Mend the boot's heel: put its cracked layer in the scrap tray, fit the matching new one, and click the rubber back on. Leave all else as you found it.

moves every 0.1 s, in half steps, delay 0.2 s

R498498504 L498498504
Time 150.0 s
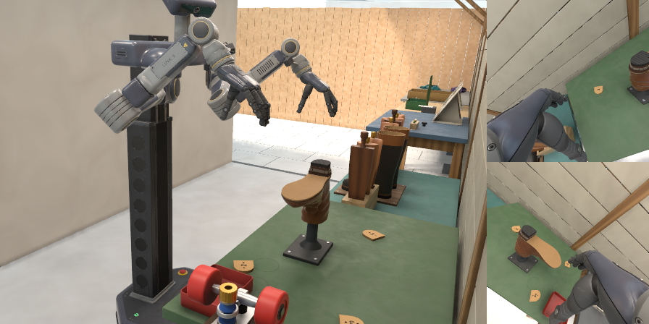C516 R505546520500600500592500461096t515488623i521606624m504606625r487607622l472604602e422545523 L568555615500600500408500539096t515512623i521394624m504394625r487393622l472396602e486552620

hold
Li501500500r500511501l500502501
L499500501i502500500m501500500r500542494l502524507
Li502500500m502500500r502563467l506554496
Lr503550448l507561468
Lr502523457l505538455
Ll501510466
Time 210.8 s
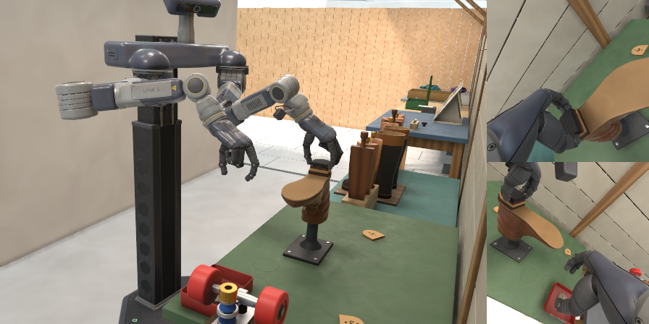C516 R501580508501600499588499452058t515510624i524583625m506584625r490540566l479539560e400538514 L562581543512598517412502548049t515486624i523422625m506422626r490457556l478458551e485565598

Lt500502500i500499500m500499500r500501505l500501504
Lr500501504l501501503
L500496503t500498500r500499505l500499504
L500490503r500501505l501501504
L498478504t500499500l501501504
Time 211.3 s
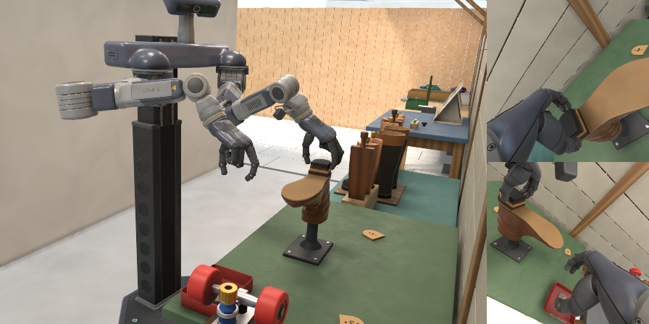C516 R501580508501600499588499452058t515510624i524583625m506584625r490540566l479539560e400538514 L562581543512598517412502548060t515491624i523416625m506417626r490459560l478460555e485565598

L503472503r500500502
L510472502r500500501
L520480501
L535490497
L540500496e527480494
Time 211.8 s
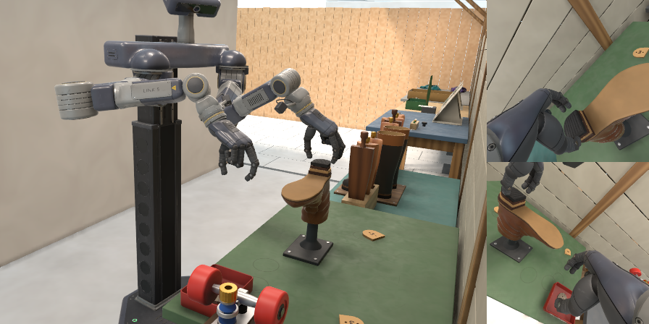C516 R501580508501600499588499452058t515510624i524583625m506584625r490540566l479539560e400538514 L563575543512598517412502548058t515490624i523417625m506417626r490460566l479461559e486562597

L531502498
L515500502
L506500503
L500498503
hold
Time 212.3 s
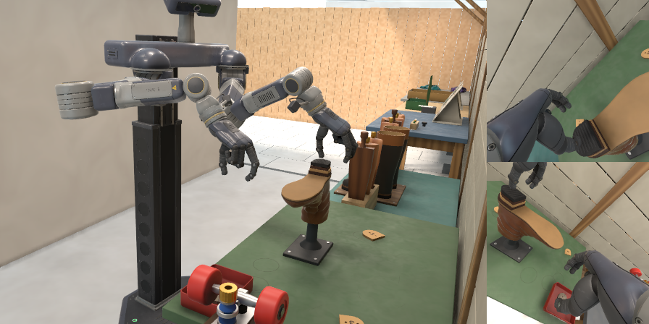C516 R502580508501600500588499452058t515510624i524583625m506584625r490540566l479539560e400538514 L571575542512598518412502548058t515490624i523417625m506417626r490460566l479461559e492558596

hold
L498506504
L498514504
L497518503
L498516504
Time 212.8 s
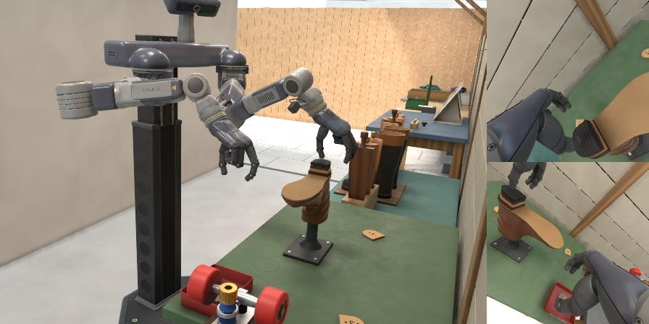C516 R501580508501600499588499452058t515510624i524583625m506584625r490540566l479539560e400538514 L571576542512598517412502548058t515490624i523417625m506417626r490460566l479461559e492559596

L500520503t501499500
L501526504
R501500501 L501532504
L501534504t503500501
L503534506t505499502
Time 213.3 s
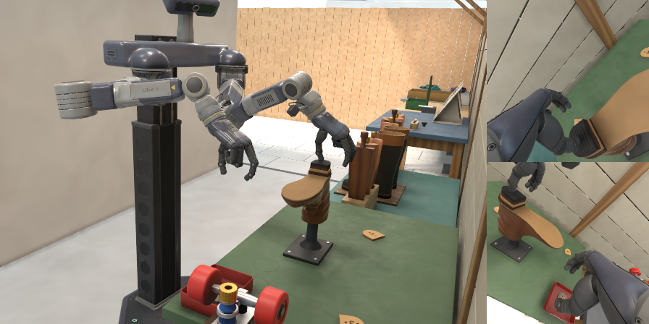C516 R501580508501600499588499452058t515510624i524583625m506584625r490540566l479539560e400538514 L570578542512598517412502548058t512490624i523417625m506417626r490460566l479461559e492560596

hold
Lt506499502
Lt507499501
L501532507t508499501
L501520507
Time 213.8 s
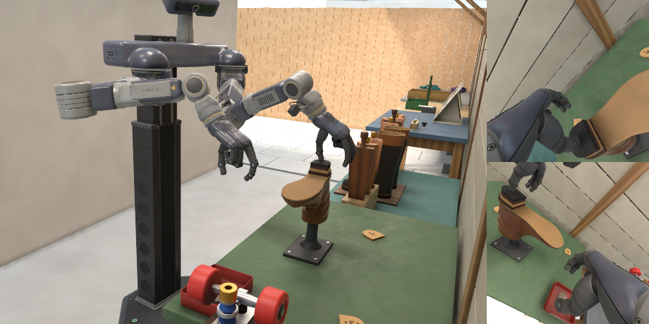C516 R501580508501600499588499452058t515510624i524583625m506584625r490540566l479539560e400538514 L570578542511598518412501548058t512490624i523417625m506417626r490460566l479461559e493559596

L503504506t508499501
L501480504
L500456508t506499500
L499446525t499500499
L500452547t496500499
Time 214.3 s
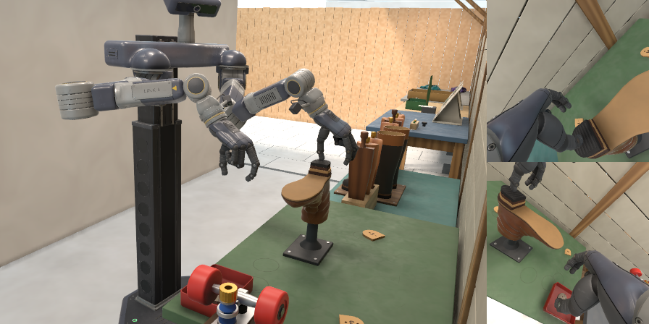C516 R502580508501600499588499452058t515510624i524583625m506584625r490540566l479539560e400538514 L571576542510598518412500548057t519489625i523417625m506417626r490460566l479461559e493559596

L506462571t495501500e484500501
L510470587
L510476584t498500500
L508480570
L505486550
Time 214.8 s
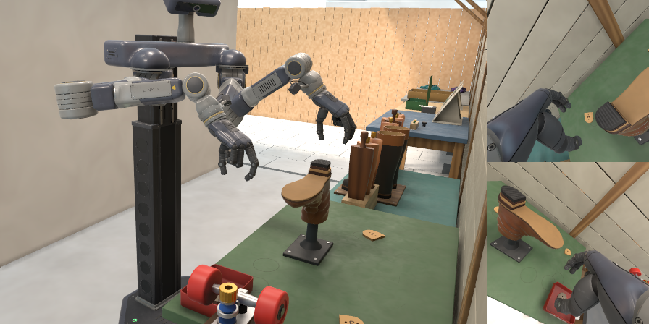C516 R501580508501600499588499452058t515510624i524583625m506584625r490540566l479539560e399538514 L572564559512598517412503548058t515490625i523417625m506417626r490460566l479461559e490558596

L502492531
L501496516
hold
hold
hold
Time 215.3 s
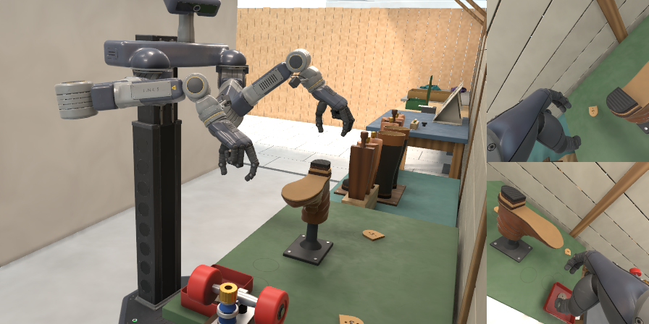C516 R501580508501600499588499452058t515510624i524583625m506584625r490540566l479539560e399538514 L573561568512598517412502548057t515489625i523417625m506417626r490460566l479461559e490559596

hold
hold
hold
hold
hold
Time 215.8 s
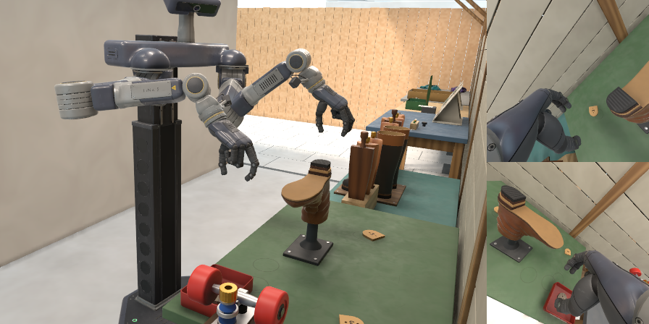C516 R501580508501600499588499452058t515510624i524583625m506584625r490540566l479539560e399538514 L573561568512598517412502548057t515489625i523417625m506417626r490460566l479461559e490559596

hold
hold
hold
hold
hold
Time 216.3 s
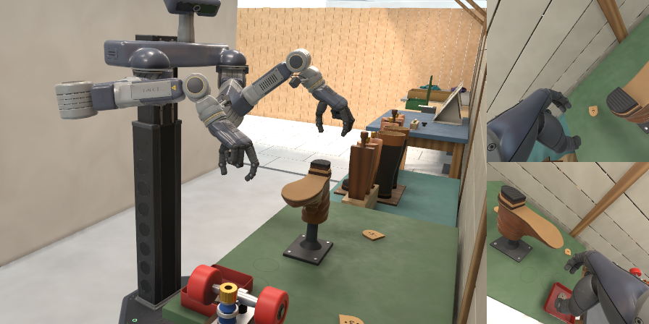C516 R501580508501600499588499452058t515510624i524583625m506584625r490540566l479539560e399538514 L573561568512598517412502548057t515489625i523417625m506417626r490460566l479461559e490559596

done
